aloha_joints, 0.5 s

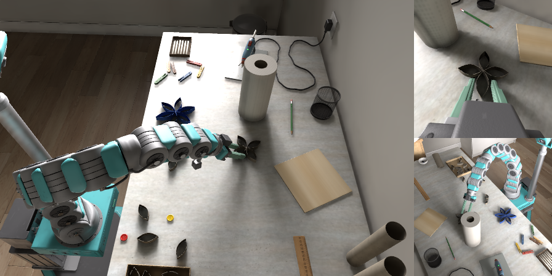R joints -32 1 20 23 -41 14 2, 645 180 43, 59 36 -72, 52 -85 0, 35. Torso joints 215. Camera 568 -392 895, -3 59 -81, 100 5 0
[-0.560, 0.025, 0.352, 0.396, -0.720, 0.240, 0.027, 0.44, 0.215]

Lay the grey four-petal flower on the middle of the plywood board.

[-0.560, 0.025, 0.350, 0.396, -0.719, 0.240, 0.029, 0.35, 0.215]
